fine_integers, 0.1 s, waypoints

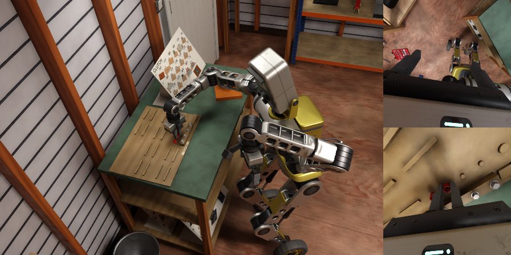R 462 -317 28, -2 0 -100, -84 -54 1, 16. L 283 287 466, 0 0 -100, 0 -100 0, 110. Base. Camera 550 981 1527, -9 -66 -75, -97 24 -10
46221,-31733,2837,27510,-15034,-230,1551,28302,28701,46616,-31405,-2,-4,11000,0,0,0

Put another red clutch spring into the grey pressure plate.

46221,-31733,4337,27514,-15029,-232,49,28299,28704,46612,-31405,-2,-3,11000,1,1,0
